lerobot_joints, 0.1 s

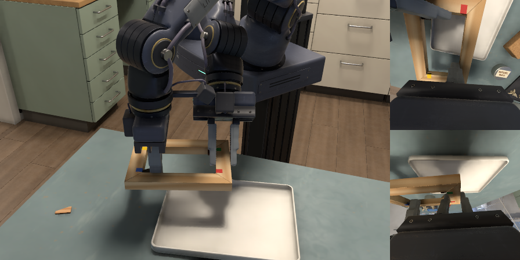R joints -61 87 7 44 -38 29 30, 403 466 893, 37 54 -76, -83 56 -1, 25. L joints 23 40 1 76 -23 59 -44, 518 426 891, -2 0 -100, 55 84 0, 0. Torso joints 516. Camera 761 927 1316, -46 -71 -53, -84 54 0
{"right_j1.pos": -60.7, "right_j2.pos": 87.5, "right_j3.pos": 6.5, "right_j4.pos": 43.9, "right_j5.pos": -38.3, "right_j6.pos": 29.3, "right_j7.pos": 30.1, "right_grip.pos": 23, "left_j1.pos": 23.3, "left_j2.pos": 39.8, "left_j3.pos": 1.1, "left_j4.pos": 76.3, "left_j5.pos": -23.4, "left_j6.pos": 58.7, "left_j7.pos": -44.1, "left_grip.pos": 0, "t1.pos": 515.6}

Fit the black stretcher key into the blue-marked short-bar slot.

{"right_j1.pos": -60.7, "right_j2.pos": 87.4, "right_j3.pos": 7.2, "right_j4.pos": 44.2, "right_j5.pos": -38.2, "right_j6.pos": 29.1, "right_j7.pos": 29.4, "right_grip.pos": 0, "left_j1.pos": 23.6, "left_j2.pos": 36.7, "left_j3.pos": 1.4, "left_j4.pos": 78.4, "left_j5.pos": -23.0, "left_j6.pos": 58.9, "left_j7.pos": -44.6, "left_grip.pos": 0, "t1.pos": 515.7}
